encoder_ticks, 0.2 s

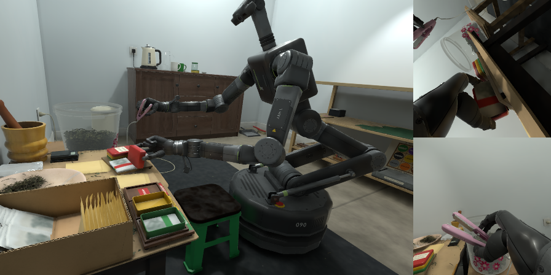R joints 58 34 -32 74 -35 20 120, 752 -178 161, 44 79 -42, 78 -11 61, 36, tips 14 20 124, 23 71 125, 6 70 125, -10 41 61, -22 40 55. L joints 42 22 -39 86 -71 -34 12, 699 202 58, 81 59 -5, -59 81 -2, 89, tips 14 5 124, 24 -100 126, 7 -98 126, -10 -43 56, -22 -42 51. Torso joints 21. Base. Camera 538 1031 379, -11 -95 -28, -99 9 8
2709,2433,1685,2885,1647,2275,3408,36,14,20,124,23,71,125,6,70,125,-10,41,61,-22,40,55,2520,2298,1602,3030,1240,1664,2180,89,14,5,124,24,-100,126,7,-98,126,-10,-43,56,-22,-42,51,21,0,0,2048

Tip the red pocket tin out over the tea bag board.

2708,2433,1685,2886,1647,2275,3408,21,14,25,124,24,70,125,6,68,124,-10,41,61,-21,40,56,2527,2309,1609,3054,1356,1669,2108,74,16,-20,125,23,-90,127,7,-90,126,-10,-44,55,-22,-42,51,21,0,0,2048
